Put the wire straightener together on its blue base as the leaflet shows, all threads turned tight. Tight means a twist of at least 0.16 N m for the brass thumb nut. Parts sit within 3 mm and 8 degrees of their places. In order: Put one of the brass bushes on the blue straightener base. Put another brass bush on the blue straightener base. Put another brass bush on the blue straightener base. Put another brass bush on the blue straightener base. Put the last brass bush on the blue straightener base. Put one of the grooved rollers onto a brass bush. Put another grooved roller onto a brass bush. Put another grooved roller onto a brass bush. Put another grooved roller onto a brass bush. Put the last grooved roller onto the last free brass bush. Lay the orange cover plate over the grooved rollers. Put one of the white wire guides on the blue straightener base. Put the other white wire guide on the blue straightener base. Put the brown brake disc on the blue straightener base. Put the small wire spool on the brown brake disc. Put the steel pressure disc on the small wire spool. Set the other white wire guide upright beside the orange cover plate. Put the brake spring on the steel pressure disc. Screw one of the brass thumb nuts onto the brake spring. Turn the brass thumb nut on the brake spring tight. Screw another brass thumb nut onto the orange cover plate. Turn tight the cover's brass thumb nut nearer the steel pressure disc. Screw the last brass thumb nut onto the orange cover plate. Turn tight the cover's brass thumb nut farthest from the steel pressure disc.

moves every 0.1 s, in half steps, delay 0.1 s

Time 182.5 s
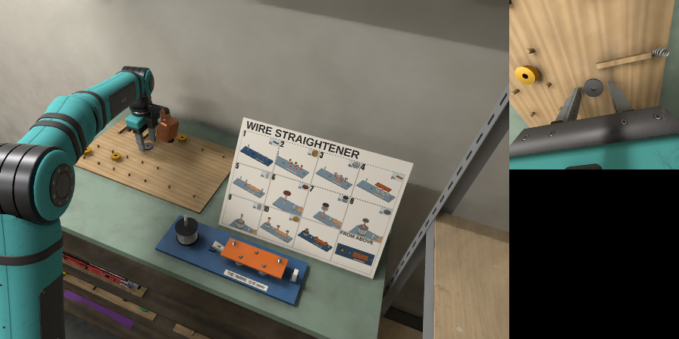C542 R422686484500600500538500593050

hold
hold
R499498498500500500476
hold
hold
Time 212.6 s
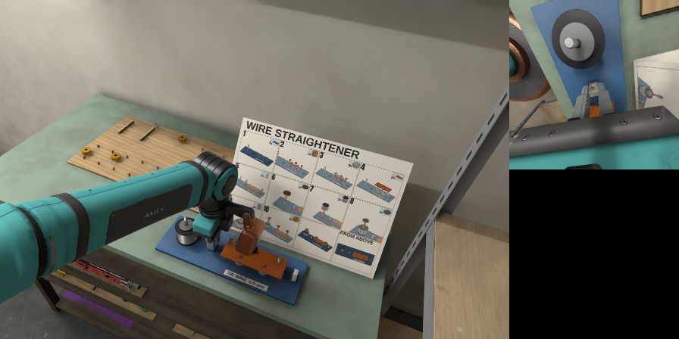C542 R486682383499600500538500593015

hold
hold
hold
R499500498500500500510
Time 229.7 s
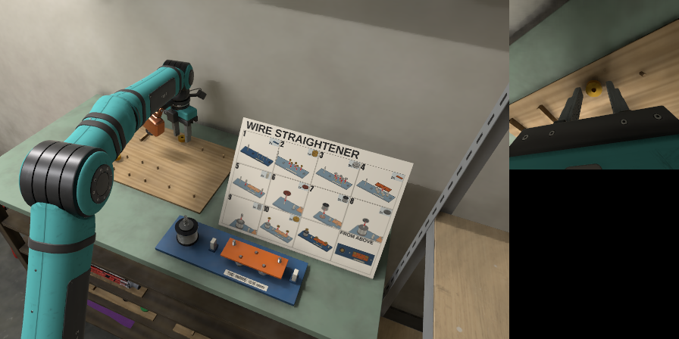C542 R449685494500600500580500440044

hold
hold
R499498498502498499476
hold
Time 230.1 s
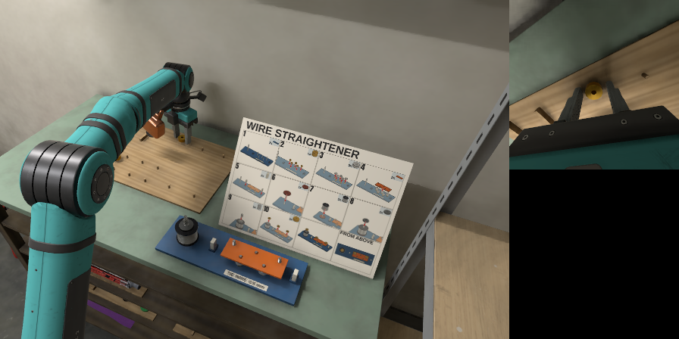C542 R449686494500600500580500440044

hold
R499496498500500500500
hold
hold
hold
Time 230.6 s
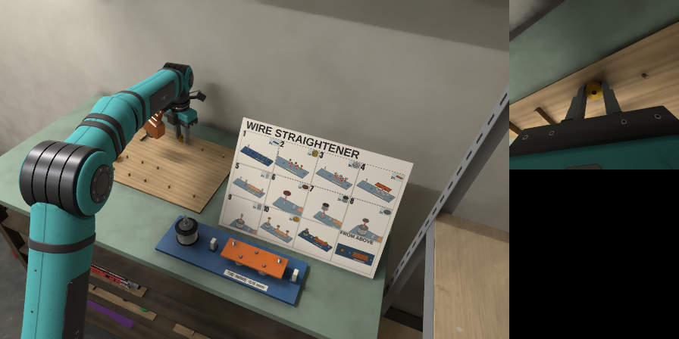C542 R449686494500600500581500441028

R501474487
R503452473
R511434437500502500500
R517430401500504500500
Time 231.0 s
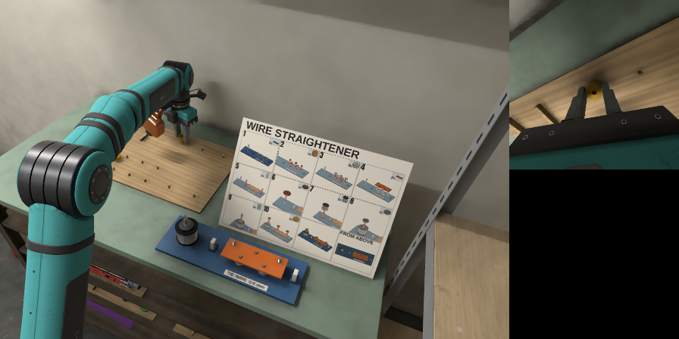C542 R450683492500600500581500441028

R523438372500506500500
R525446357500506500500
R527456350500508500500
R526460347499508498500
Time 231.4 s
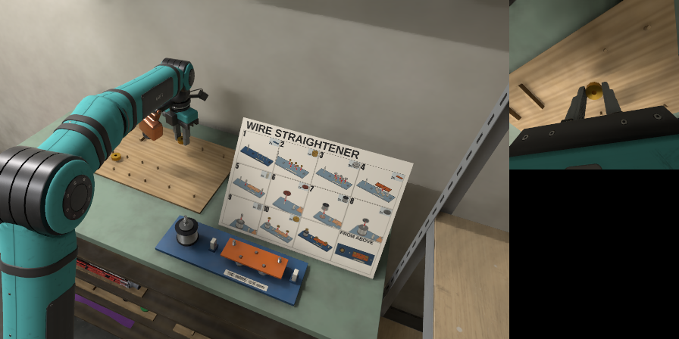C542 R453674474500600501579501439028

R526464345499508498500
R528464342499508498500
R527464344498508501500
R527464342498508501500
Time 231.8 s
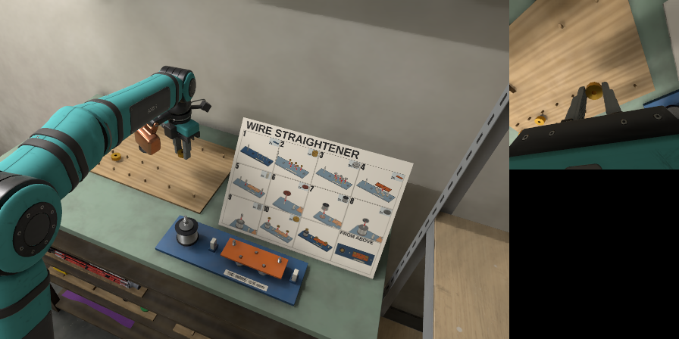C542 R458669451500600501576500436028

R527464343498510501500
R526466344499510498500
R527466344499508499500
R528466344499508499500
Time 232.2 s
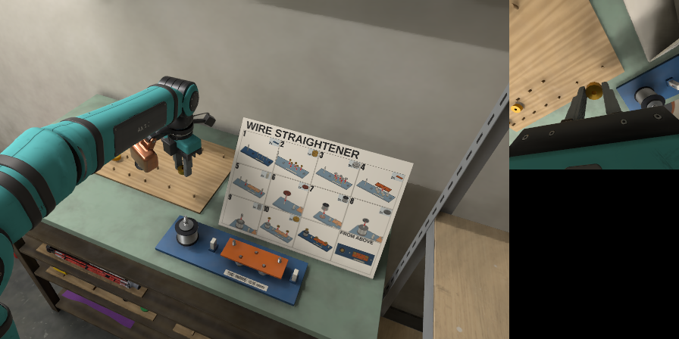C542 R462664427500600501573501432028

R526470347
R526474351499508499500
R523484366
R519494386
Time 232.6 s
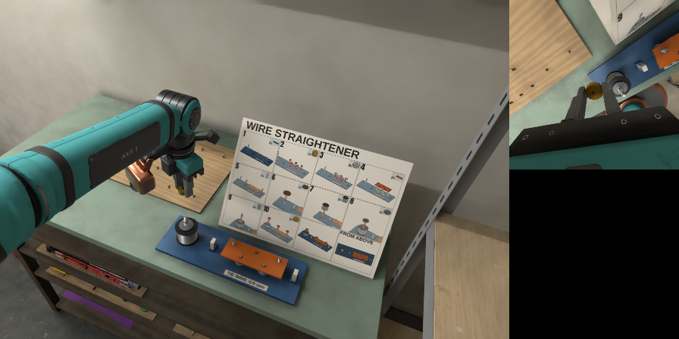C542 R466660404500600501571500429028

R514506415
R508514443500502500500
R505514469
hold
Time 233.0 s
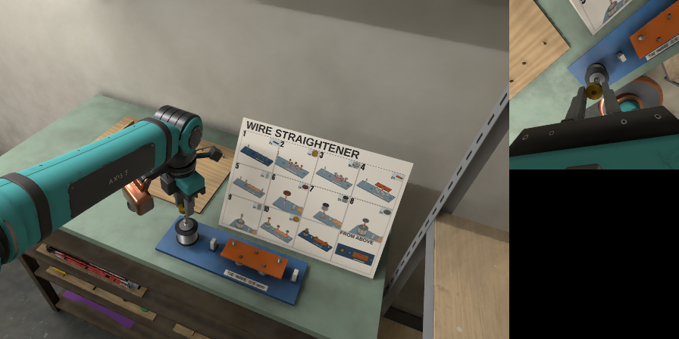C542 R468661391500600500570500428028

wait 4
R499498499
R499500499
R499504499
R499508499
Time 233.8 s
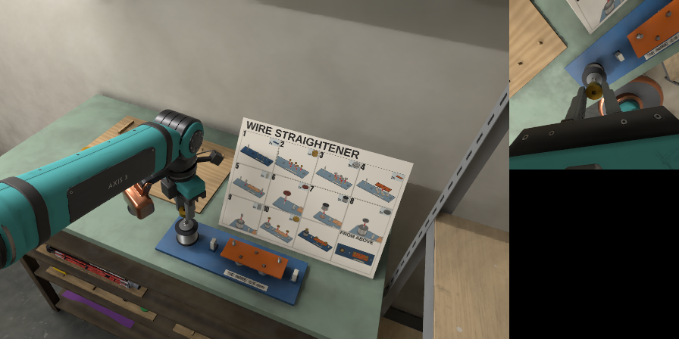C542 R469662390500600500569500428028

R499510499
R499510499
R499510499
R499510499
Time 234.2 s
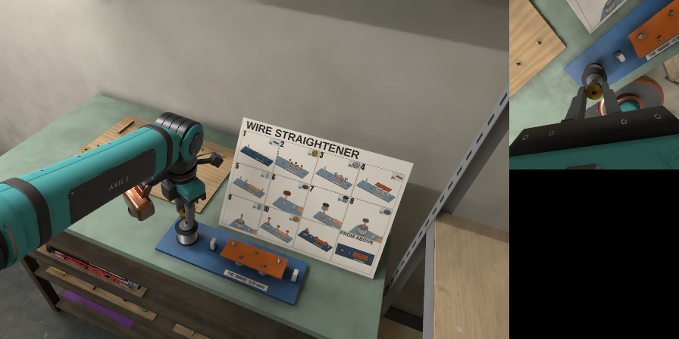C542 R469664390500600500569500428028

R499508499
R499506499
hold
hold
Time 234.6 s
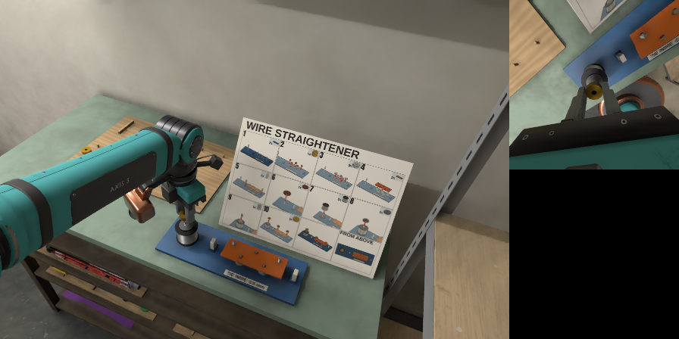C542 R469665390500600500569500428028

R499500499500500500500
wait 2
R499500499500546500500
R499500499500592500500
R499500499500632500500
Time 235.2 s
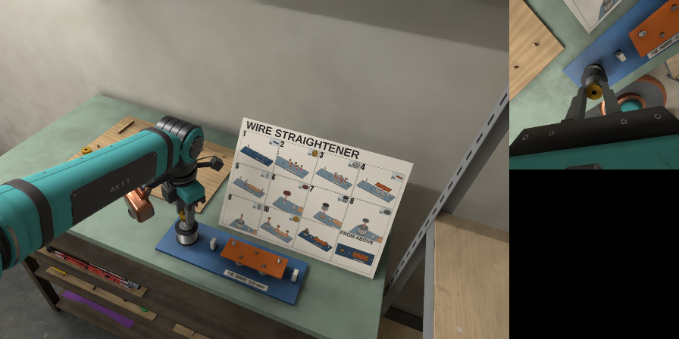C542 R469665390500600500563500422028

R498500499500650500500
R498500499500656500500
R498498500500658500500
R498498500500658500500
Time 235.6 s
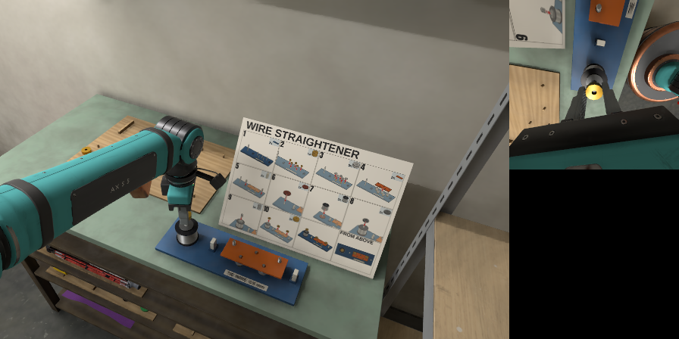C542 R469665390500600500491500400028

R498498500500658500500
R500498500500658500500
R500498500500660500500
R500498500500660500500
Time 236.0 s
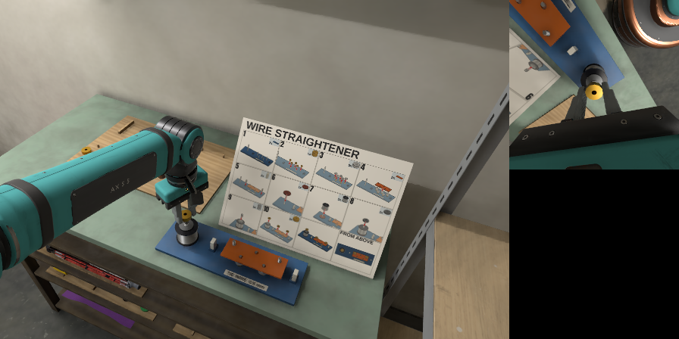C542 R469666390500600500420500439028

R500498500500660500500
R500498500500658500500
R500498500500658500500
R500498500500658500500
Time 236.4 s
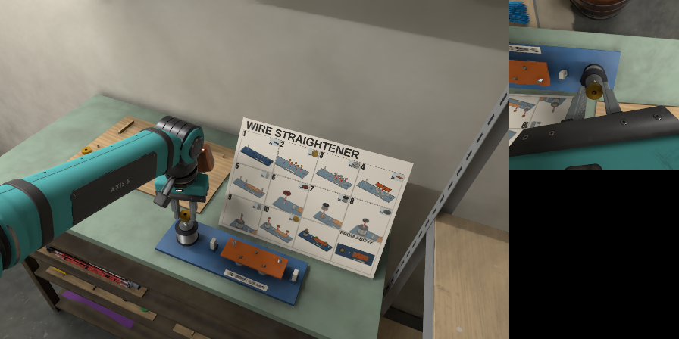C542 R469666390500600500402500518028

R500498500500660500500
R500498500502660499500
R500498500502660499500
R500498500500658500500
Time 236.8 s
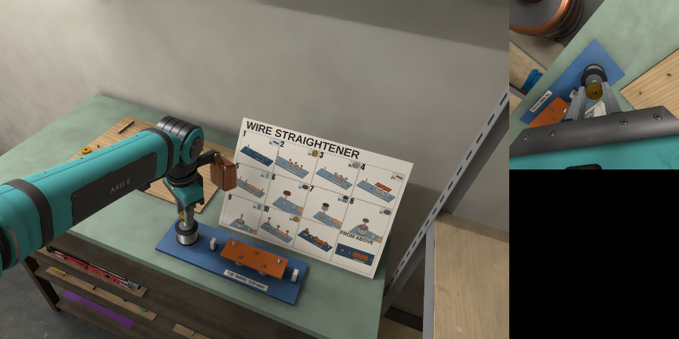C542 R468666390500600500448500585028

R500498500500658500500
R500498500500658500500
R500498500500660500500
R500498500500660500500
